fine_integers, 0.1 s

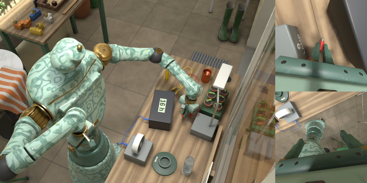R 300 -198 405, 0 0 -100, 0 -100 0, 110. L 508 386 62, -5 -23 -97, -96 28 -2, 11. Base. Camera 821 -502 1511, -36 48 -80, 82 57 -2
30008,-19773,40474,31373,7,5,11000,50781,38611,6181,17650,-23656,2384,1085,0,0,0

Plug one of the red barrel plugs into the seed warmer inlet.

30005,-19791,40459,31369,7,14,11000,50337,40675,7930,21247,-20941,3028,5,1,3,1
